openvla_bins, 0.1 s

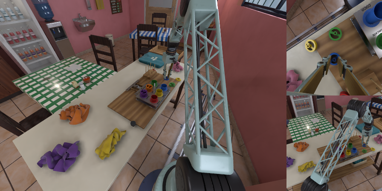R 244 -202 1137, 0 71 70, -96 19 -19, 30. Base. Head -22 44. Camera 700, 0 -71 -70

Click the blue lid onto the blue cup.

128 128 128 128 128 128 0 128 128 128 128 128
